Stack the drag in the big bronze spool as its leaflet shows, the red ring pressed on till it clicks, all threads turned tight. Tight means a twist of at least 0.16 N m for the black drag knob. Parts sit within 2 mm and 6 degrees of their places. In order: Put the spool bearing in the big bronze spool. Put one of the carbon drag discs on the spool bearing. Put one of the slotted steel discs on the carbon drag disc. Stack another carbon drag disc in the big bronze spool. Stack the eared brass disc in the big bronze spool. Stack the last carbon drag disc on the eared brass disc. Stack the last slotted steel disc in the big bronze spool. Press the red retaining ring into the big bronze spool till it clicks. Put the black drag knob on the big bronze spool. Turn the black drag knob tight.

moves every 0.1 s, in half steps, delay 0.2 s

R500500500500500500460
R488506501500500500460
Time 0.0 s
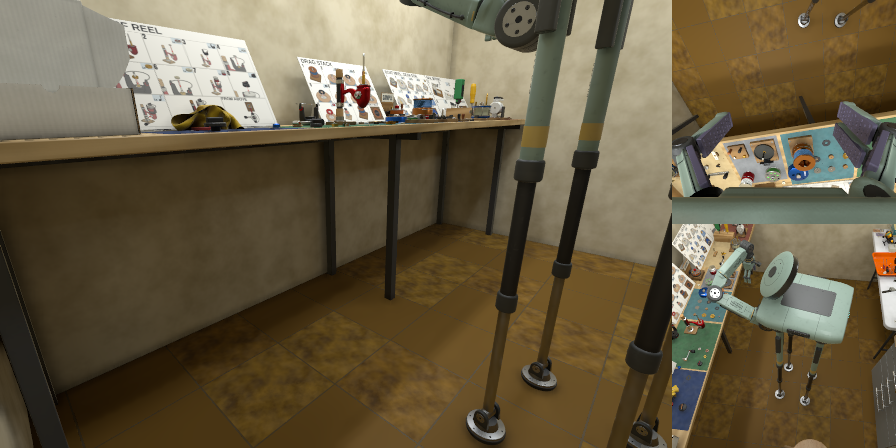C518 R640445560500600500418500442120e559412529

R471518502500500500460
R444534505500498500460
R418550507500496500460
R400560508500494500460
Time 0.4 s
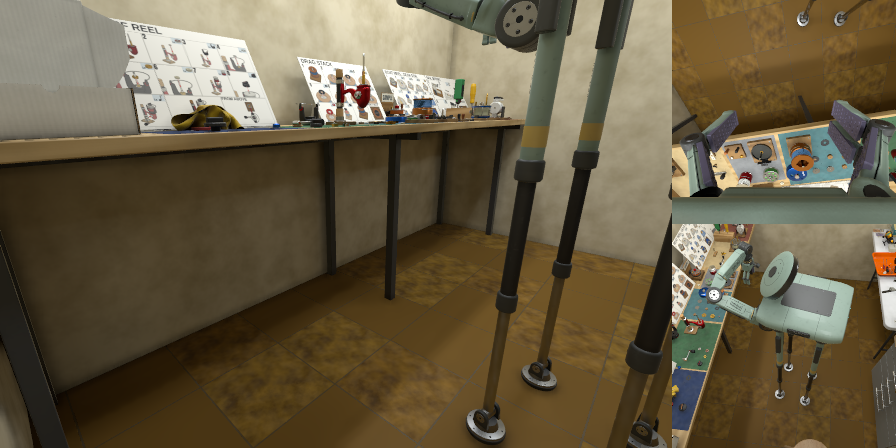C518 R634449560500600500419500442102e554415527

R392566506500494500460e424552439
R392566506500494500460e434524422
R393564508498494501460e440522420
R395562507500494503461e449530429
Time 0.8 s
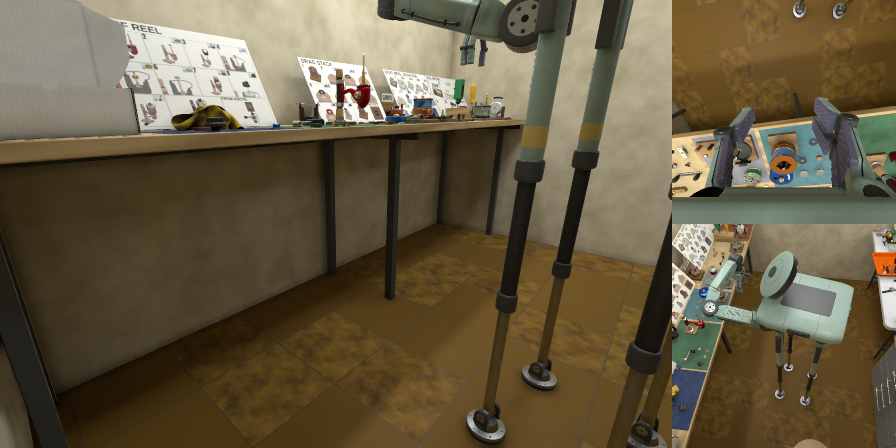C518 R613462562501600500421501439065e539424514

R396564508500494500500e456520425
R398562507500494500500e463512425
R395562507501492502500
R393564508501492502500
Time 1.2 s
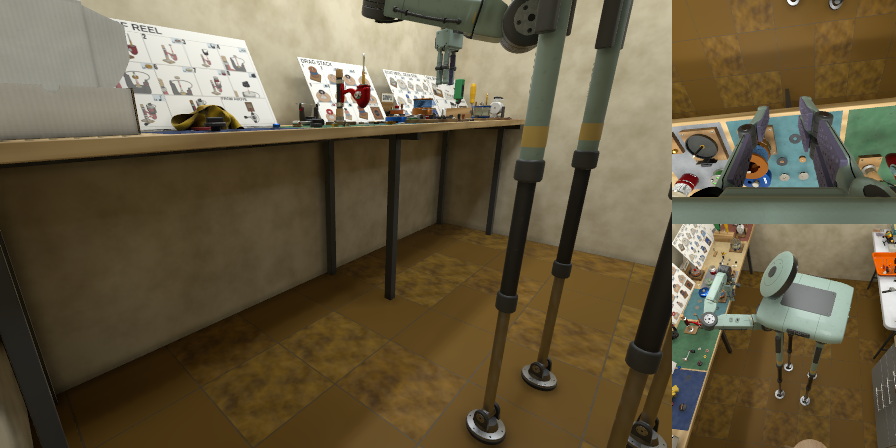C518 R591475563501600500424500435029e530429499

R396564508501494502500
R400564508501494502500
R415560507
R438552504498496501500
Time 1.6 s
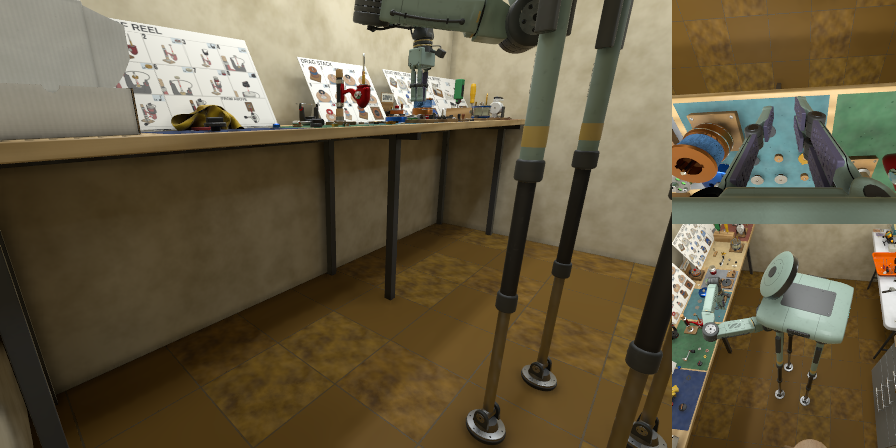C518 R567490565501600500427501431026e524438487

R464540502
R488522501501500502500
hold
R500502500
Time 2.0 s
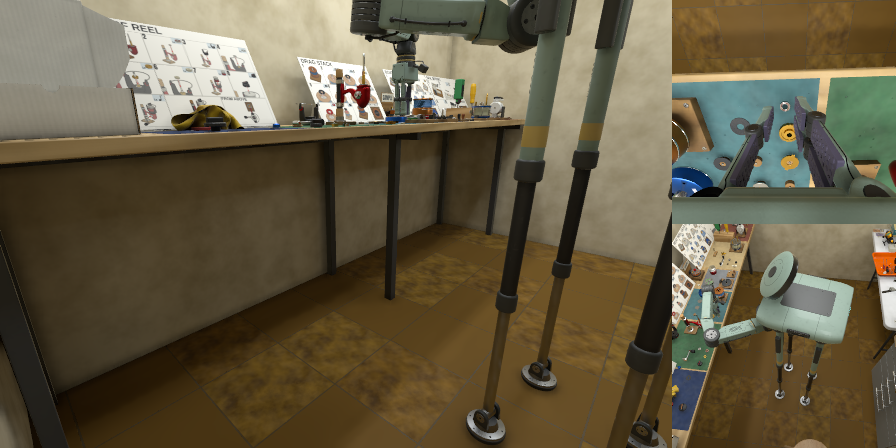C518 R561497565500600500428500431026e523443484

hold
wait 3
R498510501
R498520501
R498524501
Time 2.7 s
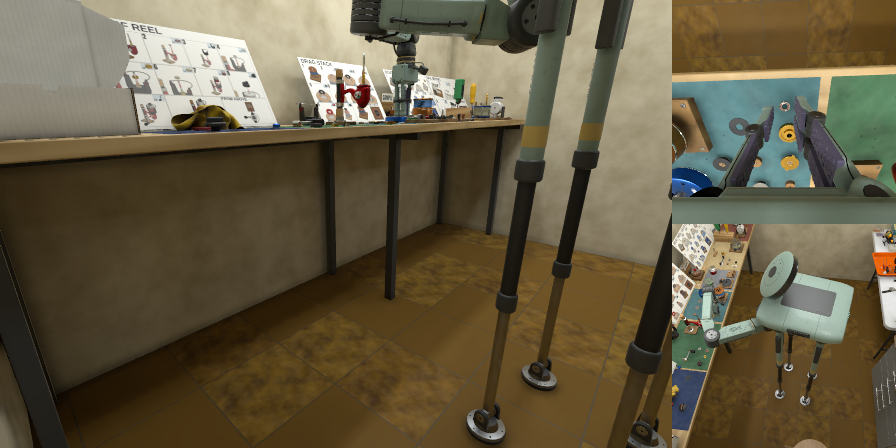C518 R561498565500600500428500431026e522443484

R498522501
R500520500
R500516500
R499514498
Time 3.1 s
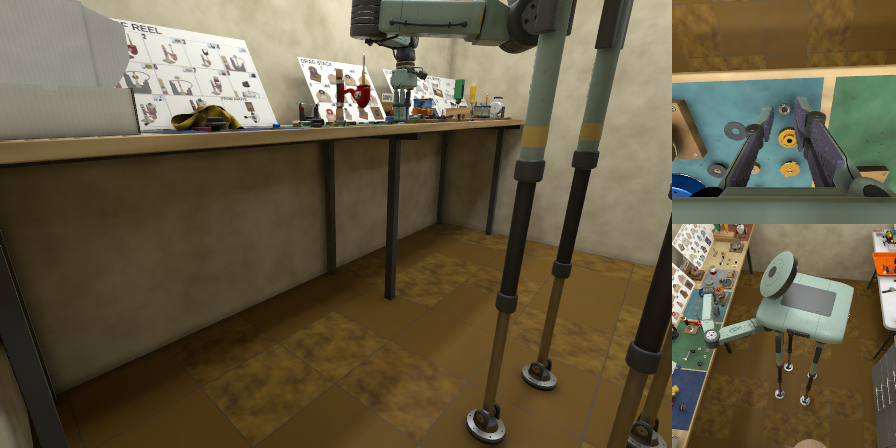C518 R560502566500600500428500431026e522445484

R499512498
R500508500
R500508500
hold
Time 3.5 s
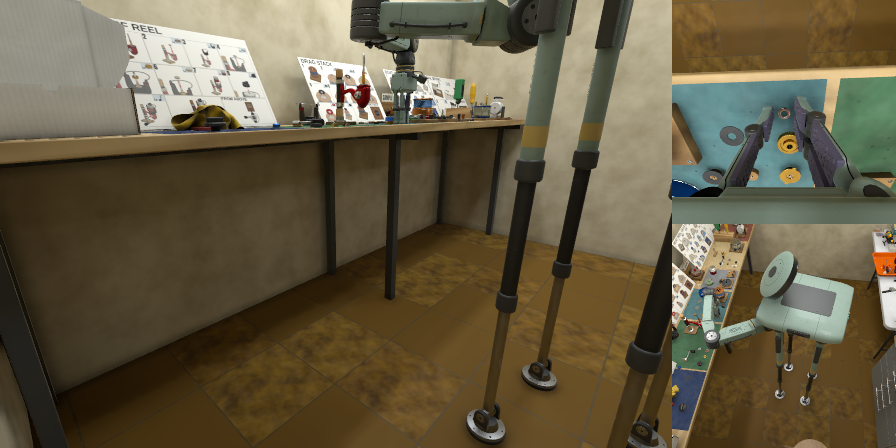C518 R560504566500600500428500431026e522446484

hold
R500504500
R502502499
R502500499
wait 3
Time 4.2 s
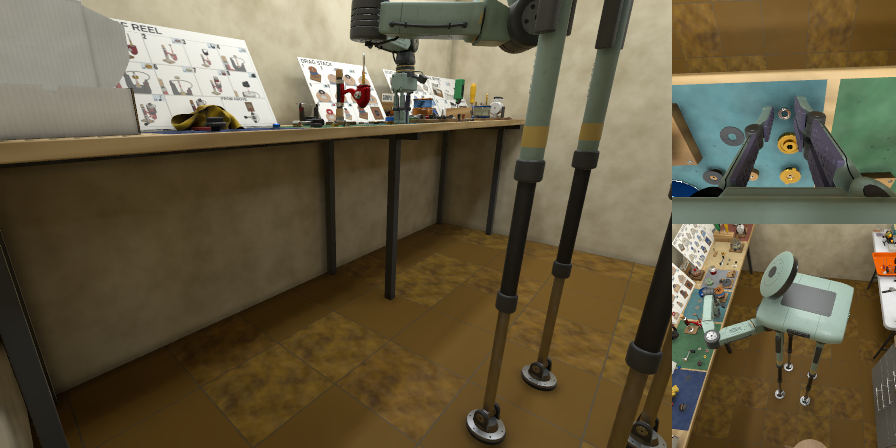C518 R561504565500600500428500431026e522446484

R500500500500500500486
hold
hold
hold
hold
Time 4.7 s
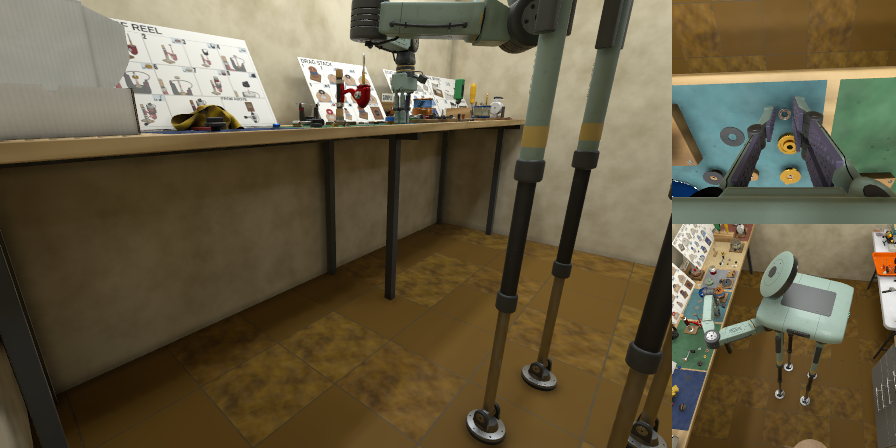C518 R561504565500600500428500431015e522446484

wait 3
R500492500
R500482500
R501468502
R504454505
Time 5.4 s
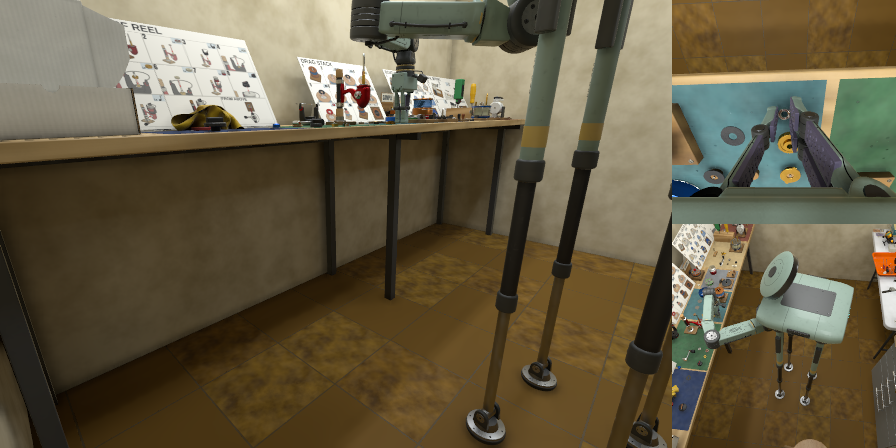C518 R560502565500600500428500431014e522445484

R512430516500498500500
R519406528500496500500
R529400541
R537404552500496500500
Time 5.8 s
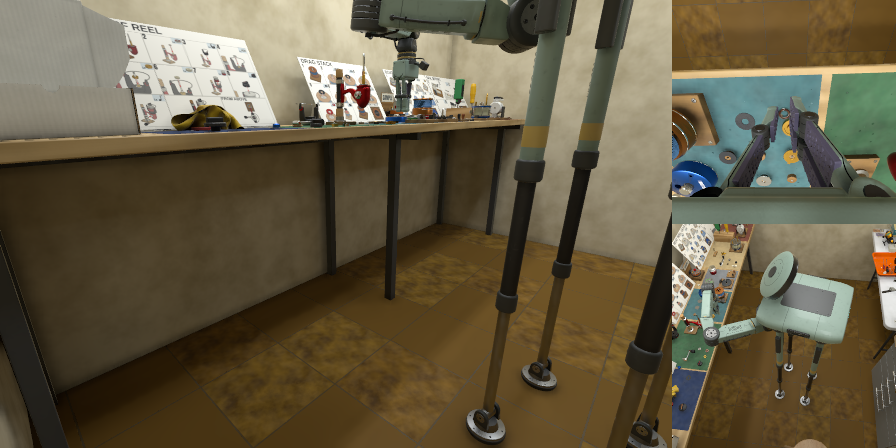C518 R563489568500600500429500430014e524438487

R549436568
R561464587500496500500
R565490596
R567498595500498500500
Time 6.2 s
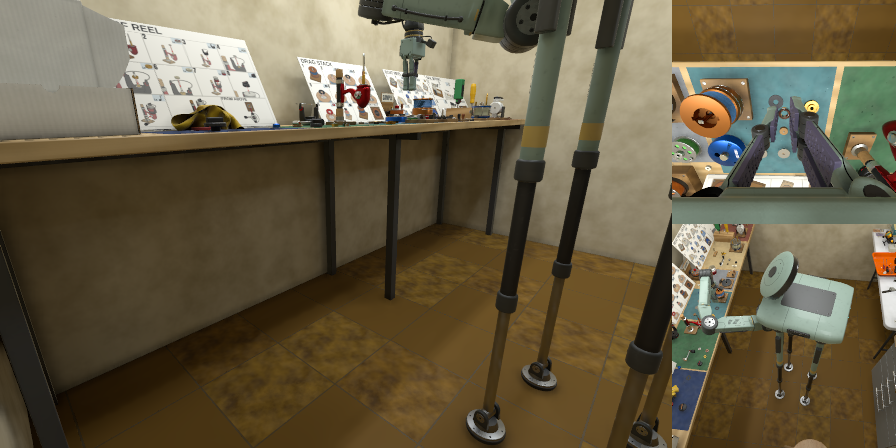C518 R572475582500600500430500428014e531430503

R560502585500498500500
R551506574
R537512552503498500500
R518518527
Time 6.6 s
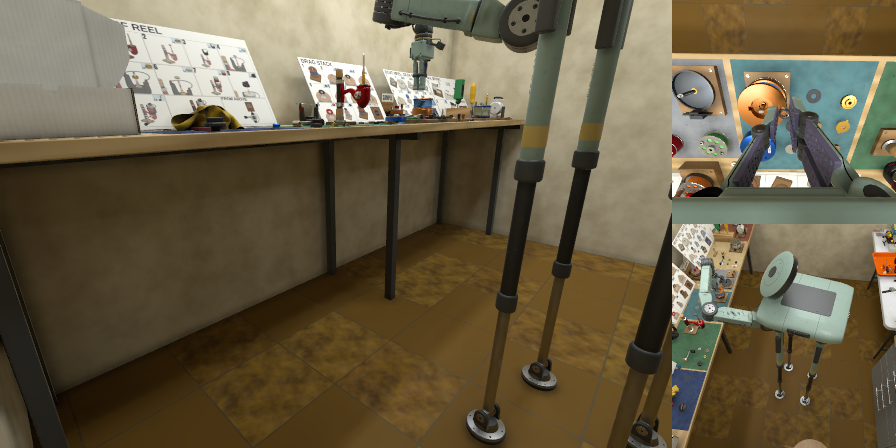C518 R586475601500600499431499427014e543429522

R504514509
hold
hold
hold
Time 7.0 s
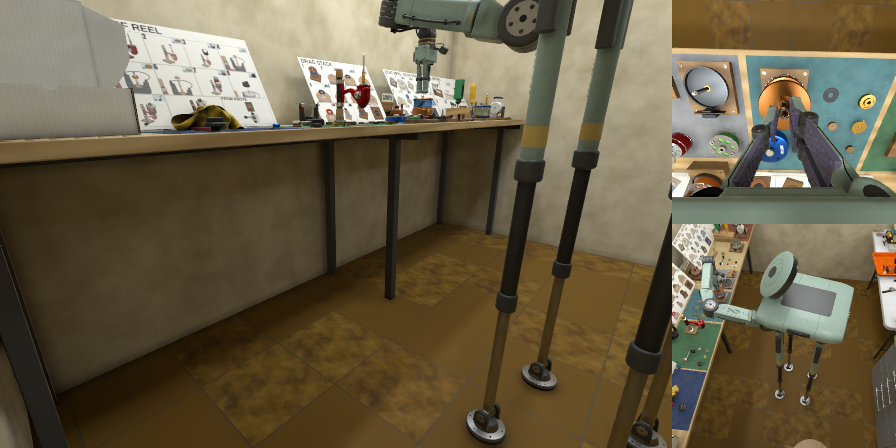C518 R587477603500600500432500427014e545430525

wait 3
R497506500
R497512500
R497516500
R498516501
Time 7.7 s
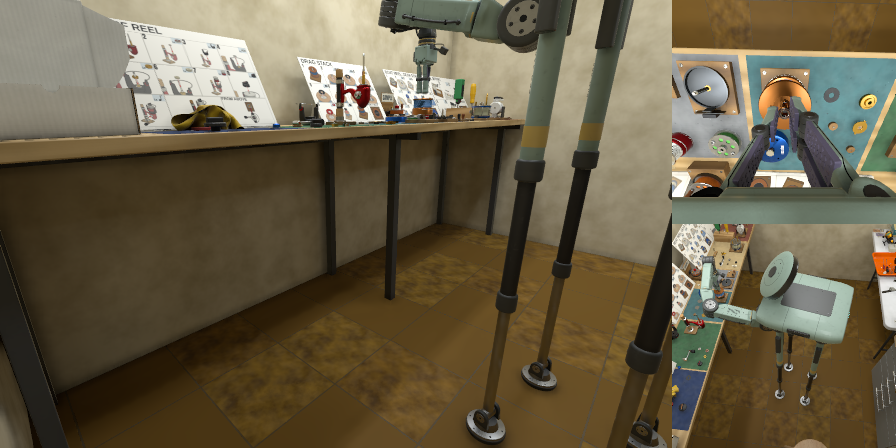C518 R587477603500600500432500427014e545430525

R500516500
R500514500
R500508500
hold
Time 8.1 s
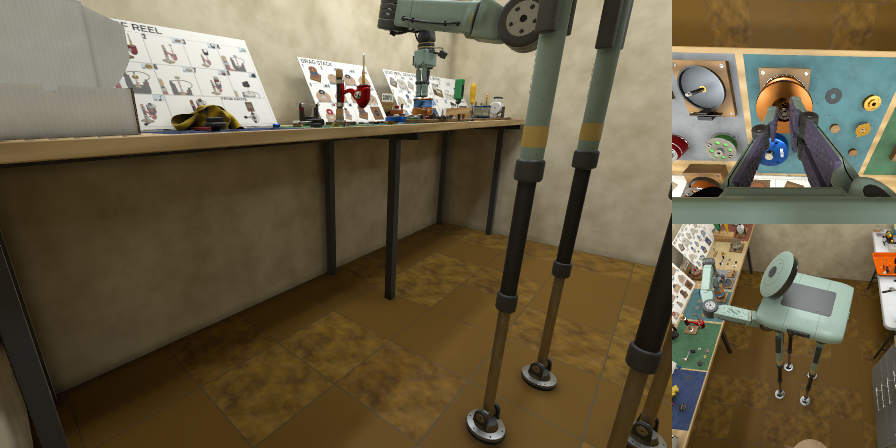C518 R587481603500600500432500427014e544432525

hold
hold
R500500500500500500512
hold
hold
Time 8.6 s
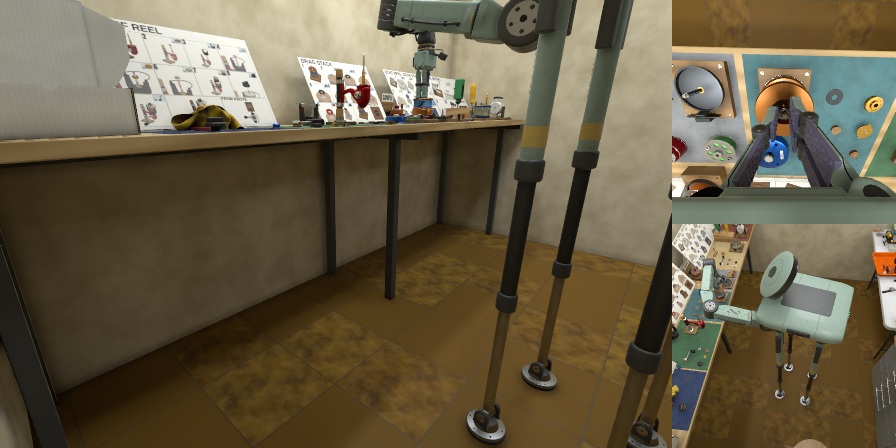C518 R587481603500600500432500427014e544432525

hold
hold
hold
hold
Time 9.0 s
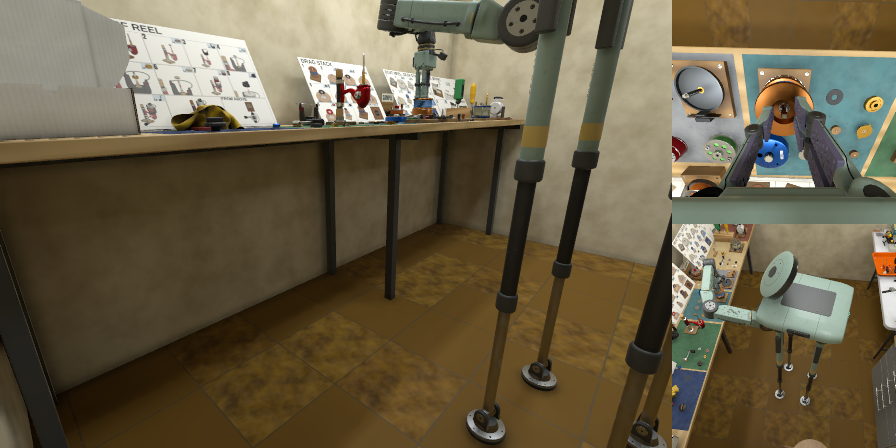C518 R587481603500600500432500427026e544432525

hold
R494484502500496500517
R482470503500490500500
R449472509500478500500
R417492513500468500500
R404528515500462500500
R417560513500464500500
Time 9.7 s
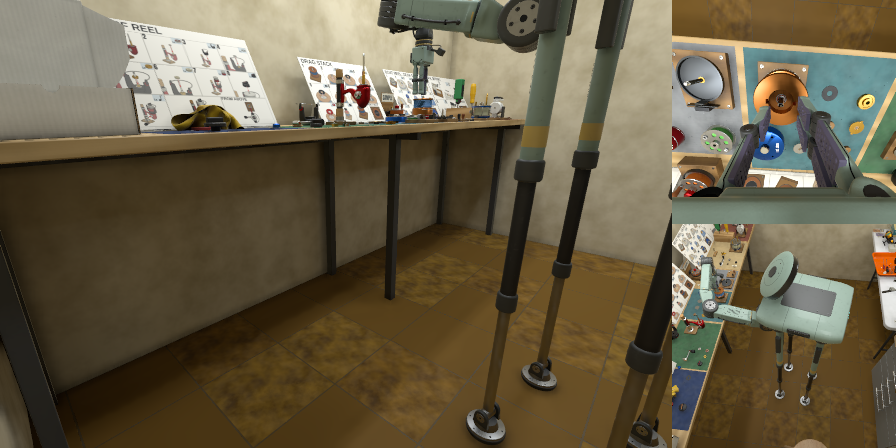C518 R580477605500600500440500420042e543430523

R438574511500466500500
R453574508501470502500
R474556505501482502500
R488540501501490502500
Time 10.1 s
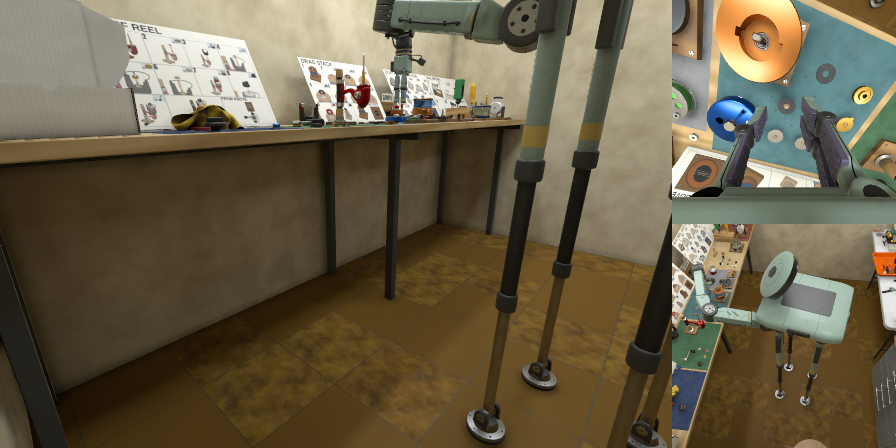C518 R564488607501600500462500407043e540437521

R498518501
R500506500
R500500500500500500500
hold
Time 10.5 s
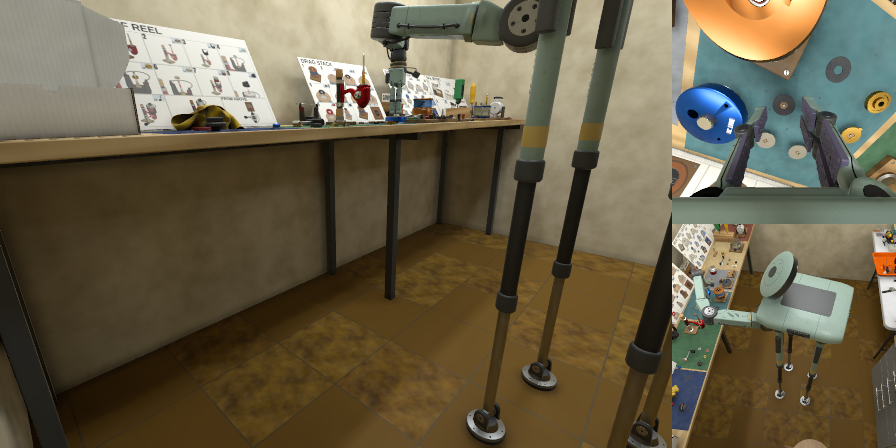C518 R561495608500600500469500405043e539439520

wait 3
R500510500
R500522500
R500530500
R500528500
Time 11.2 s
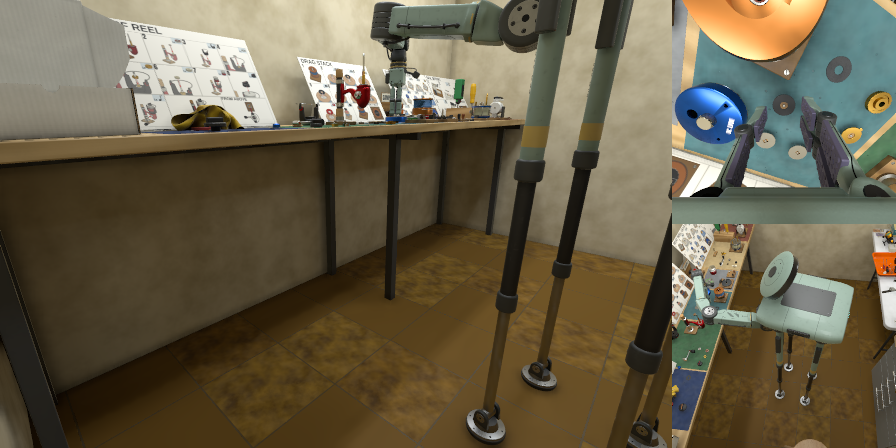C518 R561497608500600500469500405043e539440520

R500522500
R500518500
hold
R500504500
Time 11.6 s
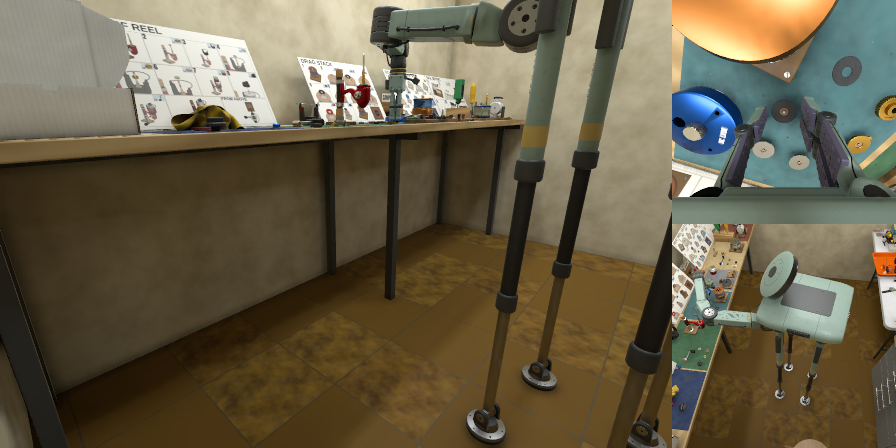C518 R561502608500600500469500405043e538442520

hold
hold
R500500500500500500487
hold
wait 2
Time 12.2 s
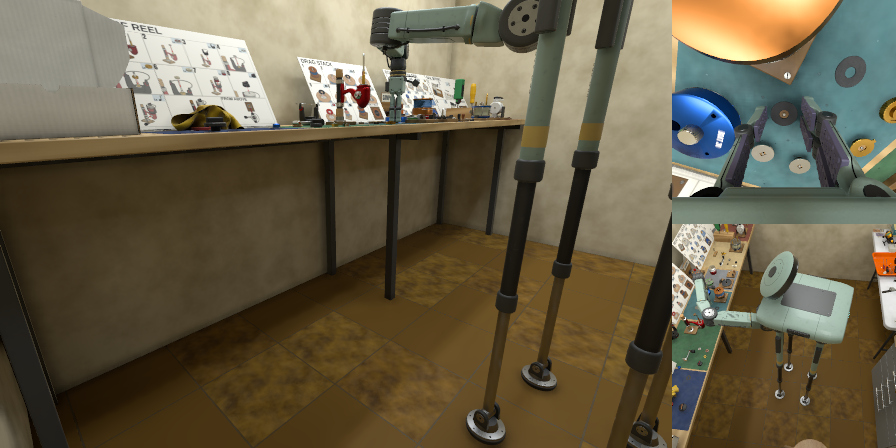C518 R561503608500600500469500405041e538443520

hold
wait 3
R500492500
R500482500
R500470500500498500500
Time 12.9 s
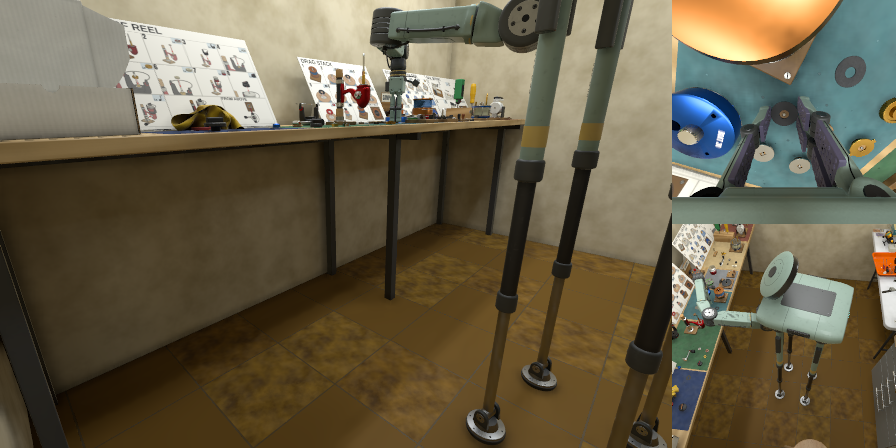C518 R561503608500600500469500405033e538442520

R503460500500494500500
R509438498500486500500
R518416497500480500500
R531404494500476500500
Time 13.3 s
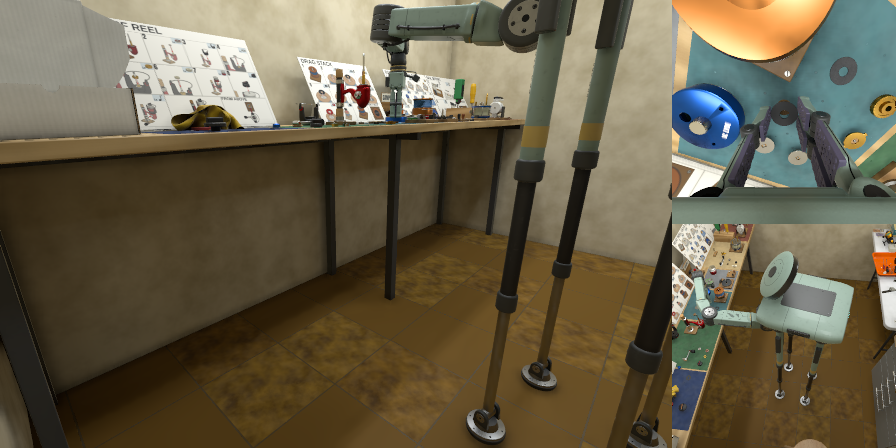C518 R562496608500600500472500404033e539438520

R544410492499474498500
R567438489499474498500
R585466486500474500500
R588490486498476501500
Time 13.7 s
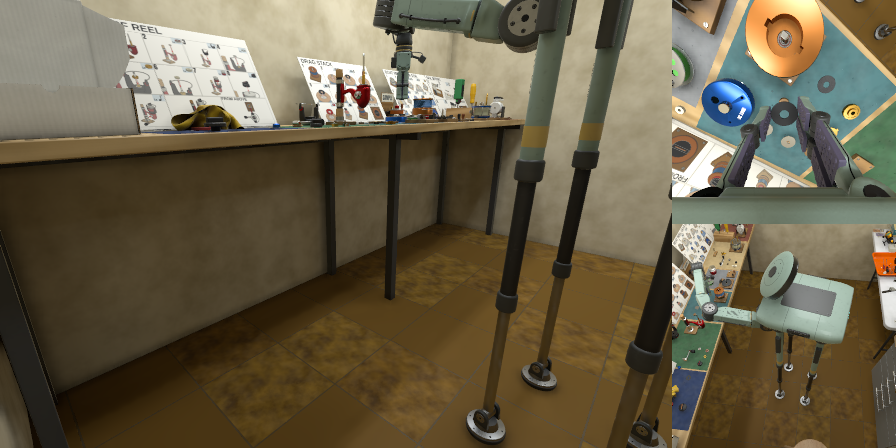C518 R569478606500600500489500401033e542429521

R572500489500480500500
R547512492499488498500
R522516496
R504514499
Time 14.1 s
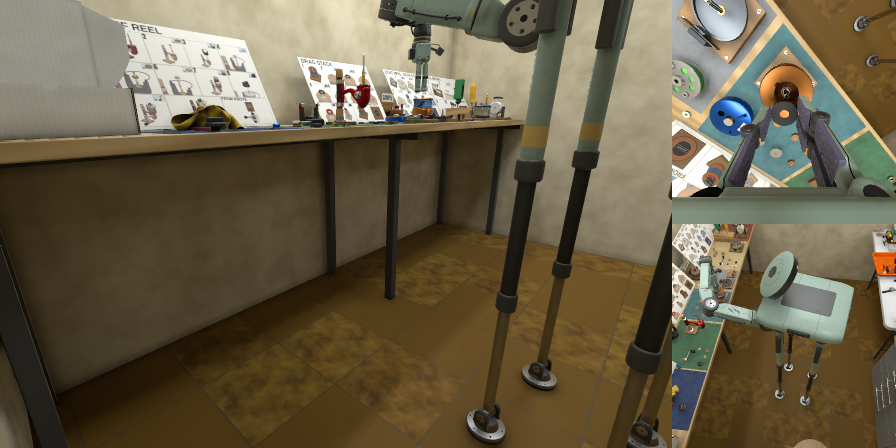C518 R586476604499600500505500400033e546426524

R500506500
hold
hold
hold
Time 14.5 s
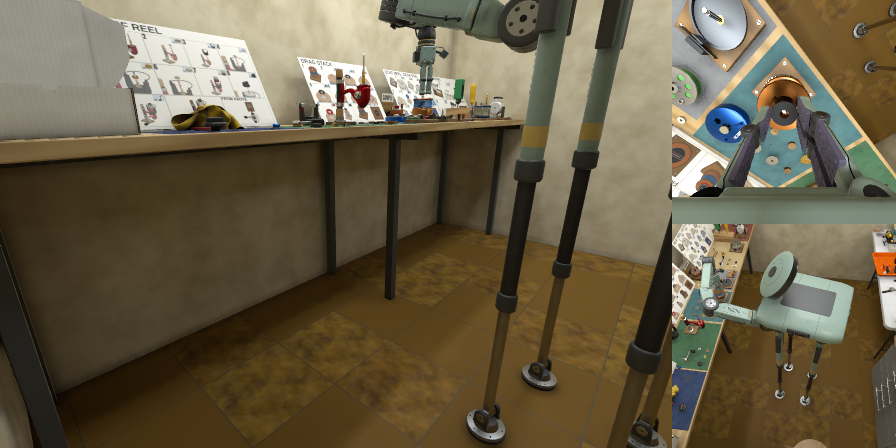C518 R587478603500600500505500400033e545427524

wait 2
R500506500
R500514500
R500518500
R500516500
R500510500
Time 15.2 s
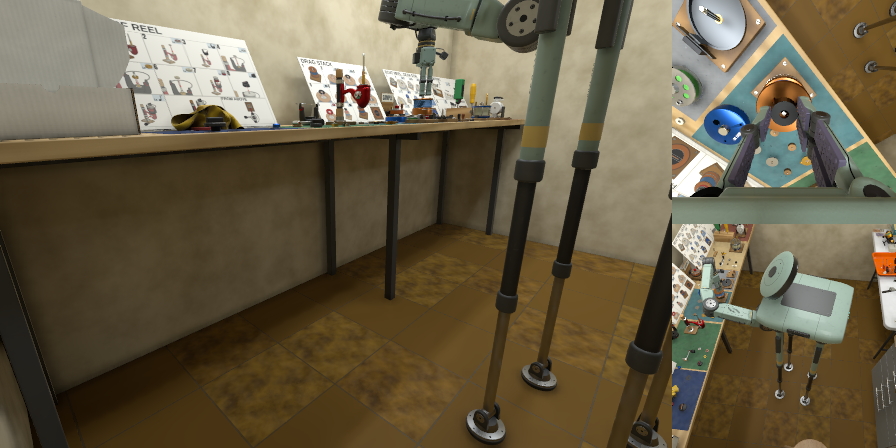C518 R587480603500600500505500400033e545428524

hold
hold
hold
R500500500500500500510
hold
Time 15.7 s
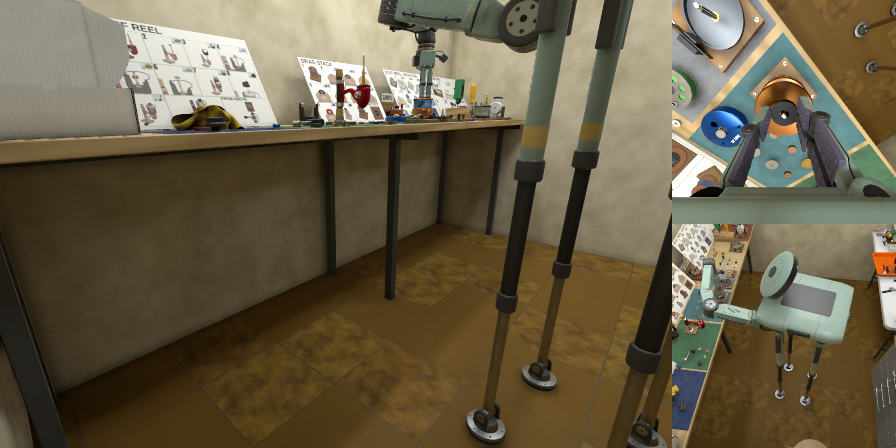C518 R587481603500600500505500400033e545429524

hold
hold
hold
hold
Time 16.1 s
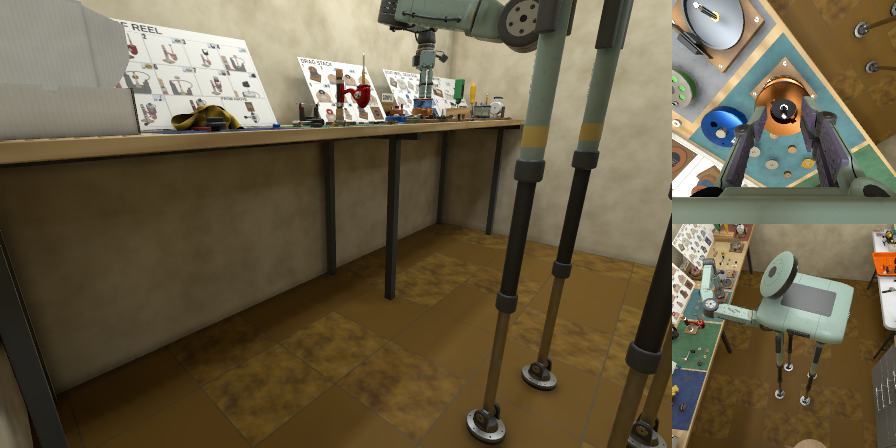C518 R587481603500600500505500400043e545429524

R498480501500496500500
R489464506500494500500
R456464521500486500500
R421484535500480500500
R403514544500476500500
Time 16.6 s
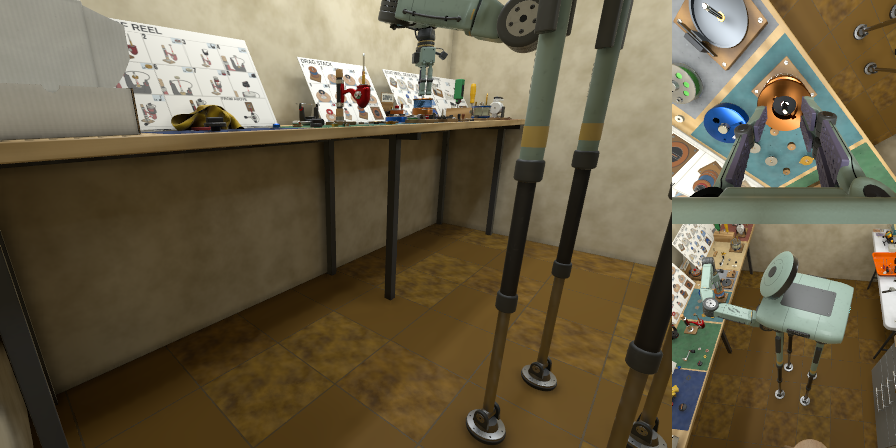C518 R585476604500600500508500400043e546426524

R400538543501474502500
R401556542501474502500
R404564542501474502500
R418562537501476502500
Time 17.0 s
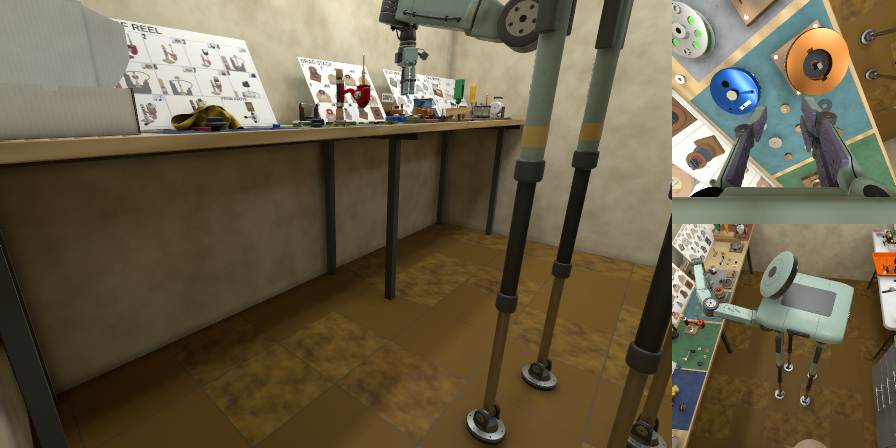C518 R565480613500600500526500403043e546431526

R431558532501480502500
R456548521501488502500
R478536511501494502500
R495518504
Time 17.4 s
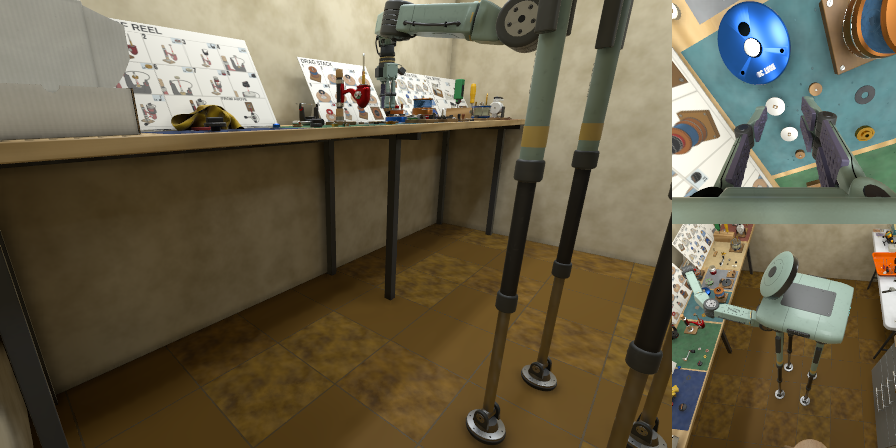C518 R549492620501600499540499408043e548438531

R500506500
hold
hold
hold
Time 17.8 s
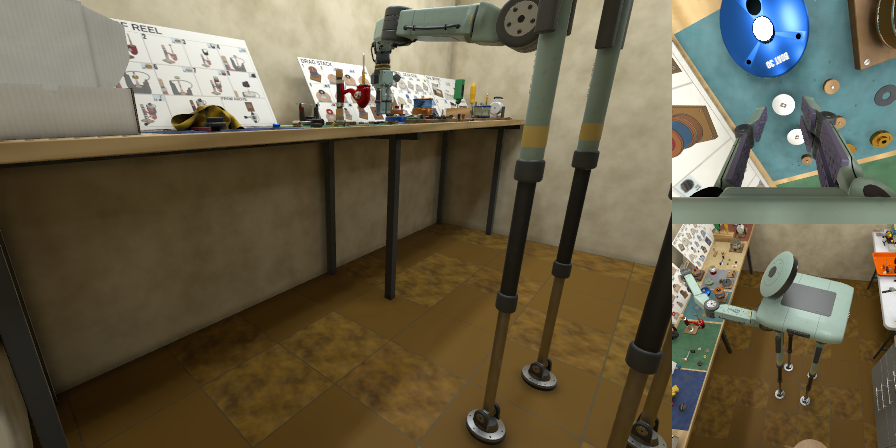C518 R548495621500600500542500409043e548439530

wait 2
R501512502
R501522502
R500528500
R497528500
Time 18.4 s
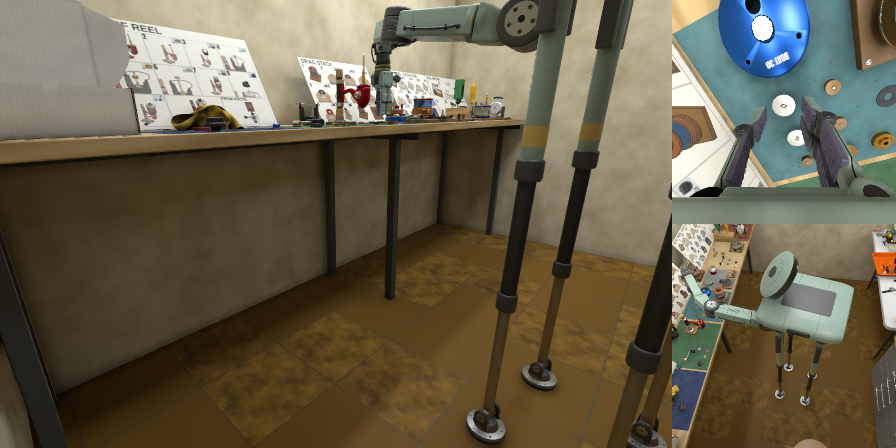C518 R548498621500600500542500409043e548440531

R498524501
R500518500
R500510500
hold
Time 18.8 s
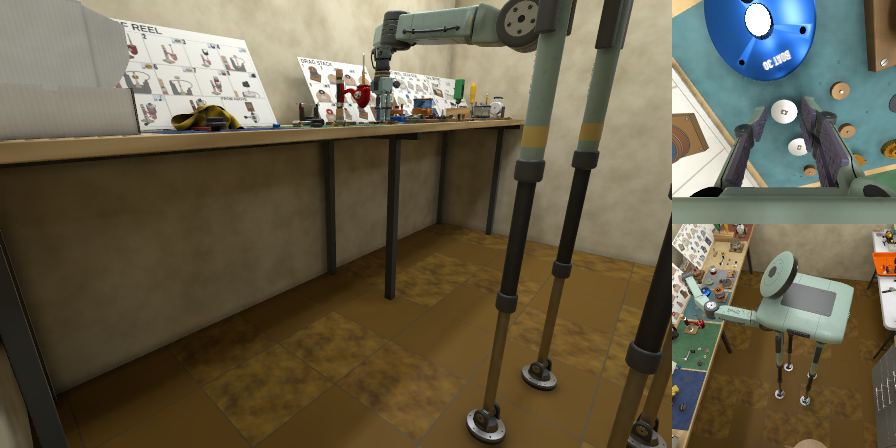C518 R548503621500600500542500409043e547442531

hold
hold
R500500500500500500487
hold
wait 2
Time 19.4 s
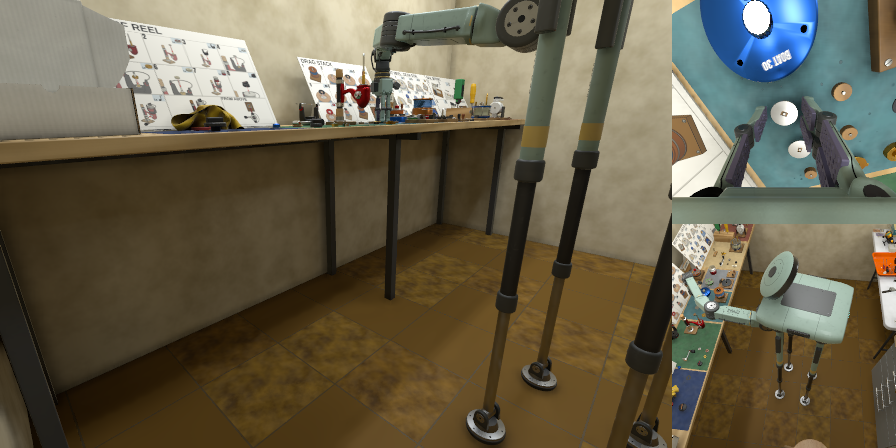C518 R548503621500600500542500409042e547443531

hold
hold
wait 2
R500490500
R502482499
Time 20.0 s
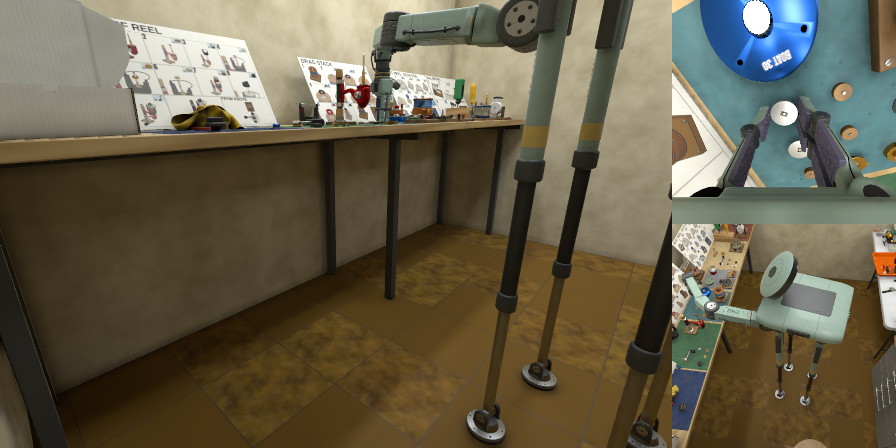C518 R548503621500600500542500409033e547443531

R504470499500504500500
R509464496500510500500
R524452489500522500500
R541448481500532500500
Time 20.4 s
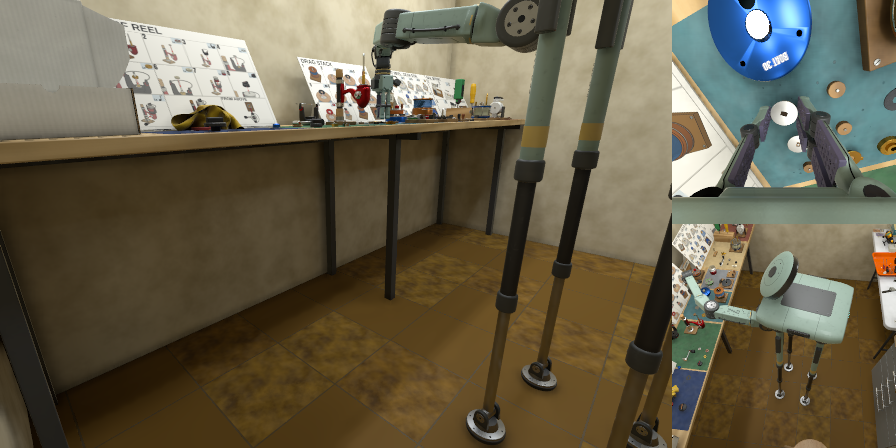C518 R549498620500600500539500408033e547440530

R553446477500538500500
R556448475499540498500
R554450475499538498500
R555450476499538498500
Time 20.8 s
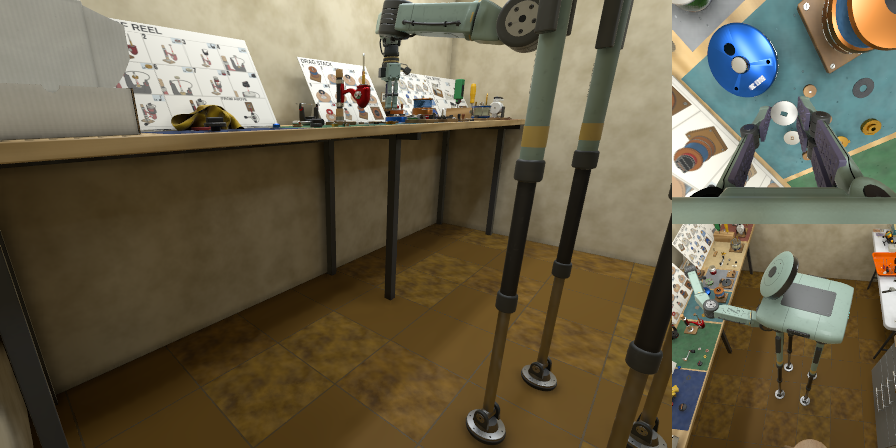C518 R558487616499600501514501401033e545434527

R561454474497540500500
R562460473497540500500
R567472469499540498500
R569482468500538500500
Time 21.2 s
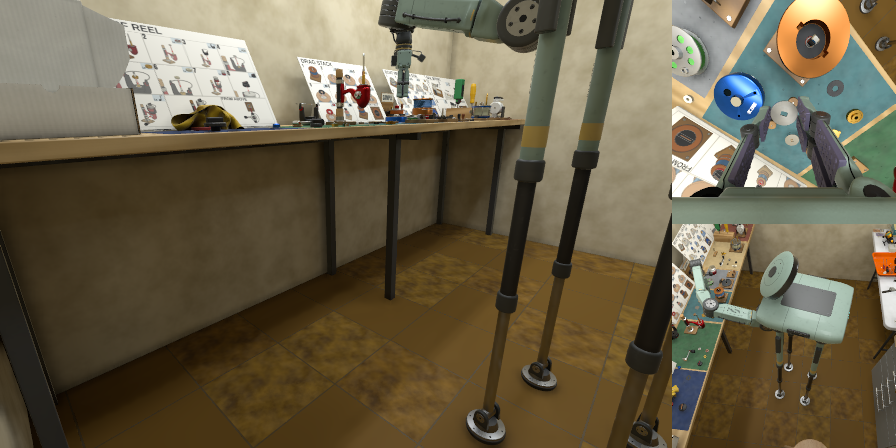C518 R570478611500600500487500401033e546429525

R564494472500536500500
R556502475499532498500
R540510483499520498500
R523514490499508498500
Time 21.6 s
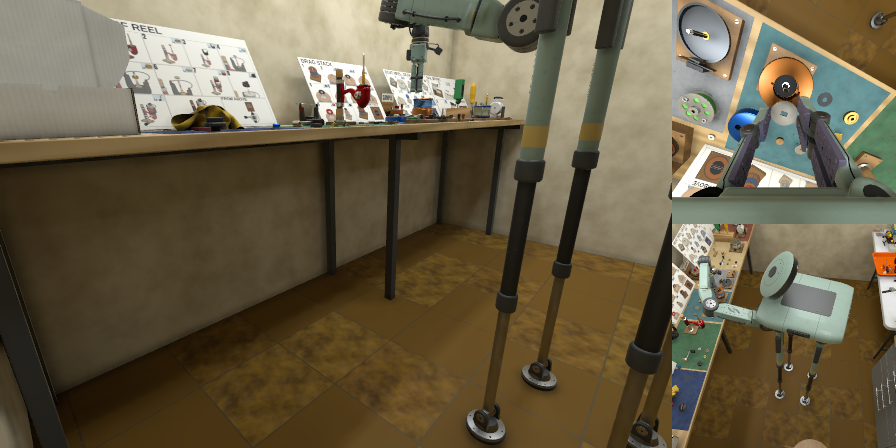C518 R585476604500600500460500408033e545428524

R511512494
hold
R500500500500500500500
hold
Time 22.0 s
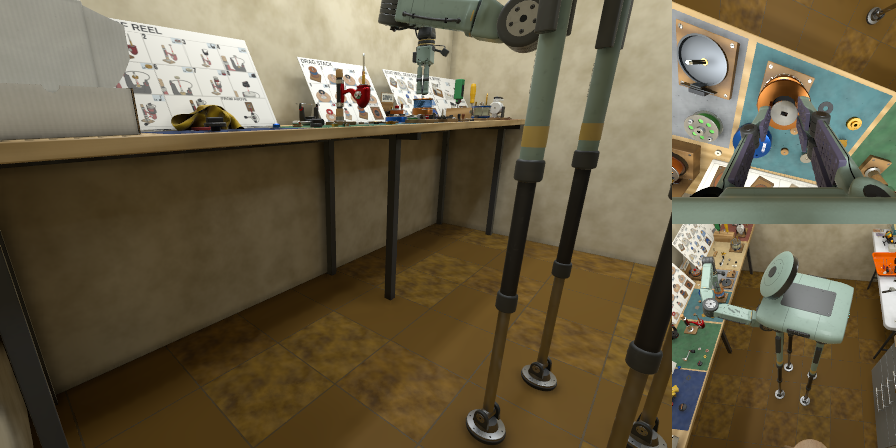C518 R587478603500600500458500409033e545429524

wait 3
R500506500
R500514500
R500518500500502500500
R498518501
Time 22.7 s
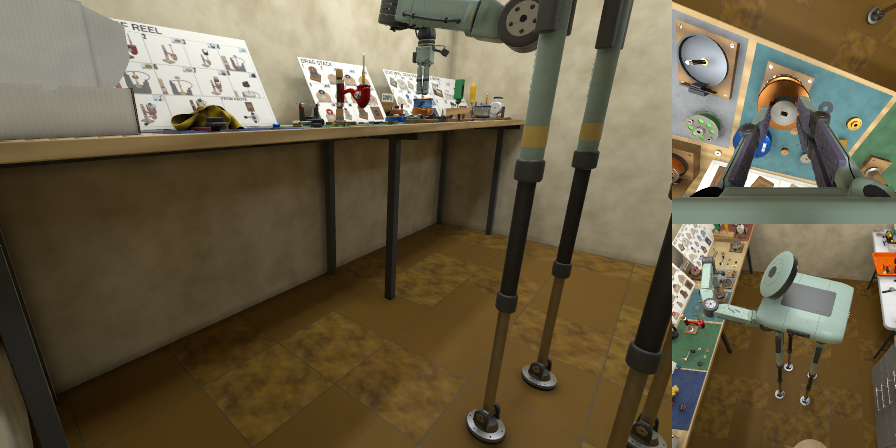C518 R587478603500600500458500409033e545429524

hold
R500506500
hold
hold
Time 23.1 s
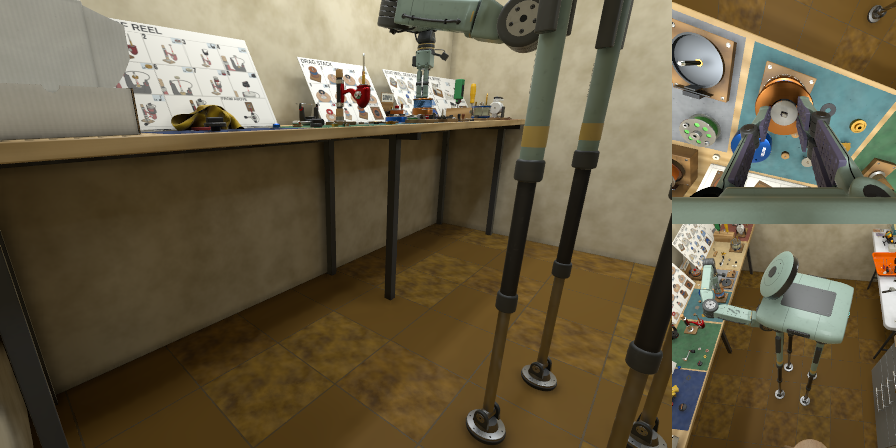C518 R587481603500600500457500410033e544430524

R500500500500500500510
hold
hold
hold
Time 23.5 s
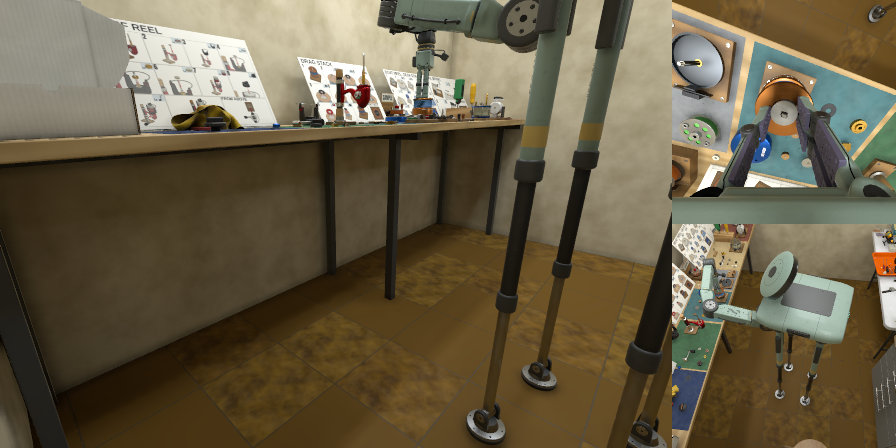C518 R587481603500600500457500410037e544430524

hold
hold
R500482500
R500466500
R500460500
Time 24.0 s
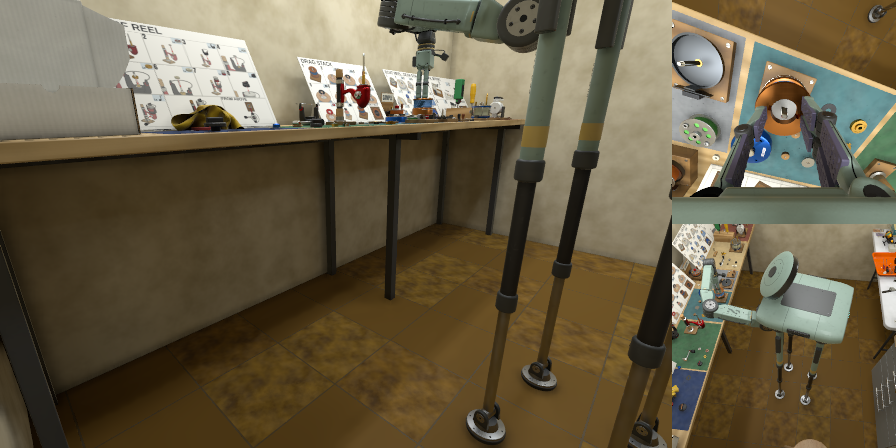C518 R587481603500600500457500410044e545430524

R500470500
R500482500
hold
hold
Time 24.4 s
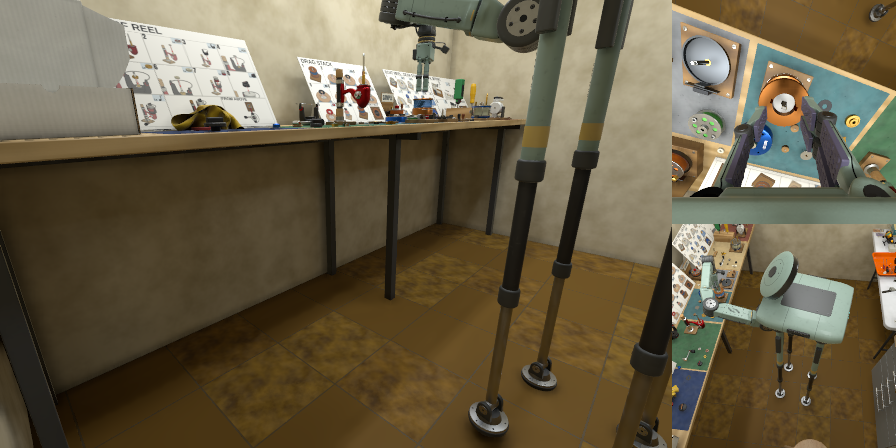C518 R587474603500600500457500410044e546427524

hold
B496500500
B484500500
B467500500
B453500501
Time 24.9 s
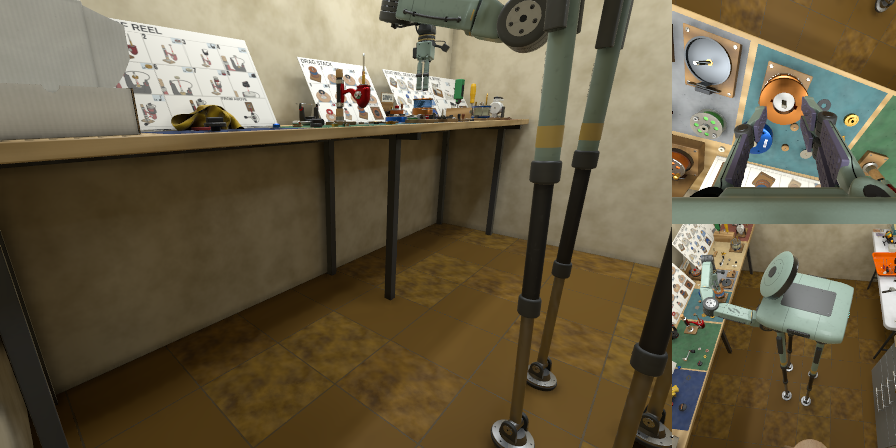C518 R588474602500600500457500410044e547427523

B446500501
B447500501
B456500500
B471500500
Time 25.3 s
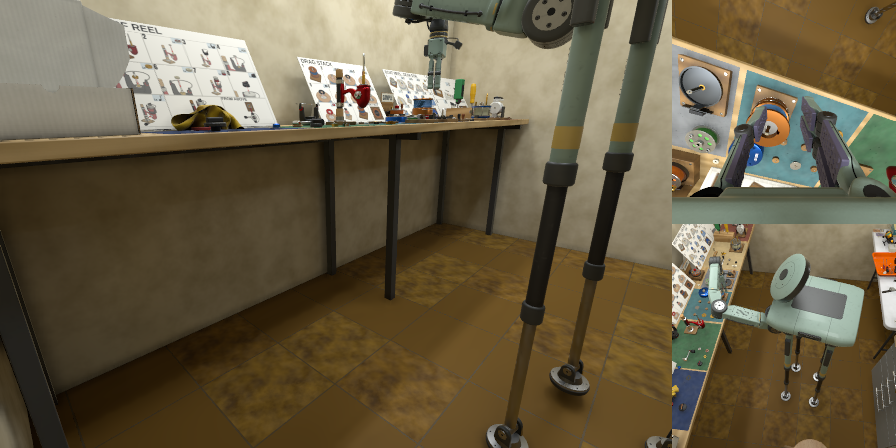C518 R598473587500600500457500410044e559427506

B488500500
hold
hold
hold
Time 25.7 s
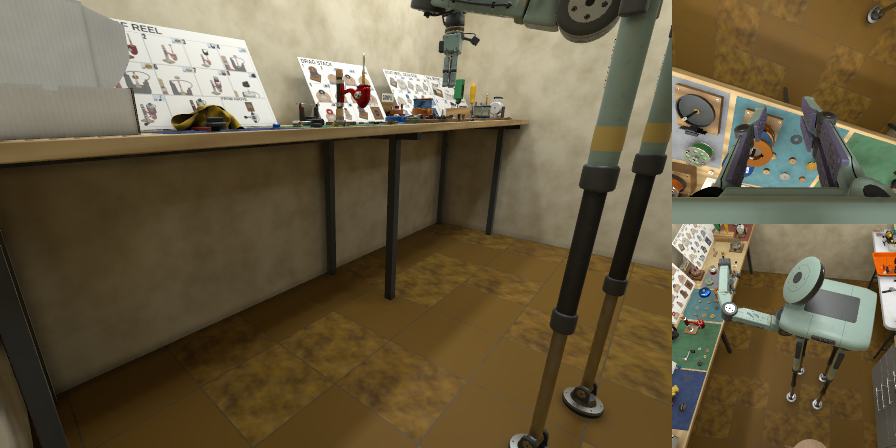C518 R604473578500600500457500410044e563427499

hold
hold
R498502501500500500490
R488504501499496498500
